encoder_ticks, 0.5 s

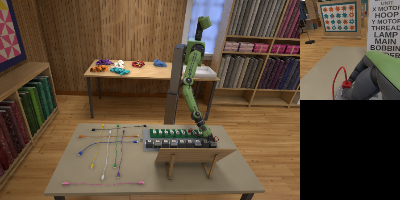R joints -18 54 42 11 119, 312 -706 915, 60 11 -79, 29 -95 9, 2, tips 17 35 124, 16 59 125, 7 44 63, -10 43 56. Torso joints 887. Base. Camera 107 -1877 1801, -22 85 -47, 96 28 6
1847,2662,2521,2178,3402,2,17,35,124,16,59,125,7,44,63,-10,43,56,887,0,0,2048

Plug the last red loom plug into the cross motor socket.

1848,2660,2522,2175,3400,11,16,29,124,15,65,125,7,44,69,-10,40,63,888,0,0,2048
